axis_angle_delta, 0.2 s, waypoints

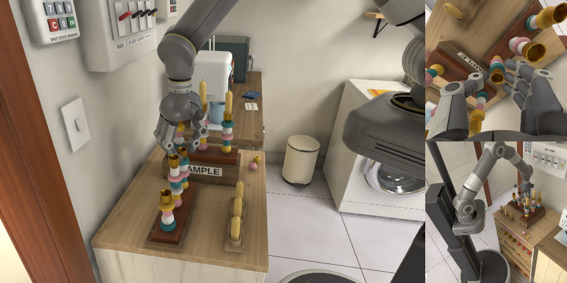R 504 349 174, 0 0 -100, 17 99 0, 31, tips 0 -27 176, 30 26 178, 0 27 178, -30 26 178. Base. Camera -44 728 564, 65 -59 -48, -66 -75 2

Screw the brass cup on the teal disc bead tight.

position: 0.0 0.0 0.0; rotation: -0.02 0.14 -0.99 0.1; gripper: 2.3; thumb: 0.0 0.7 -0.2; index: 0.0 -0.4 -0.1; middle: 0.0 -0.3 0.0; ring: 0.0 -0.3 -0.1
base: 0.0 0.0 0.0
